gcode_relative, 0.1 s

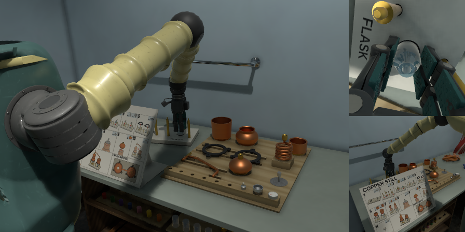R 867 71 822, 0 0 -100, 95 33 -1, 33. Camera -267 -781 1397, 74 58 -34, 60 -80 -6

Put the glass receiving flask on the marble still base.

G91 G1 X0.4 Y-0.4 Z-1.3 A0.0 B0.0 C0.0 S23.3
